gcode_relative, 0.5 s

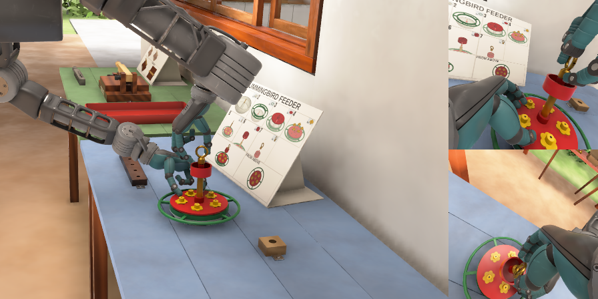R 422 -60 170, 32 -11 -94, -89 31 -34, 33, tips 11 22 125, 24 70 125, 6 70 125, -10 40 66. L 432 -17 56, 2 -78 -63, -99 5 -10, 52, tips 16 -14 124, 24 -80 125, 6 -81 125, -10 -40 66. Base. Camera -281 -1199 640, 54 78 -32, 83 -55 6

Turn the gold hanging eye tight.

T1 G91 G1 X-17.1 Y-8.9 Z-0.2 A0.0 B0.0 C0.0 S33.4
T1 M100 (thumb) 3.1 0.7 -0.2
T2 G91 G1 X0.0 Y0.0 Z0.0 A0.0 B0.0 C0.0 S52.5
T2 M100 (thumb) -0.2 0.2 1.1
T2 M100 (middle) 0.6 0.9 -0.9
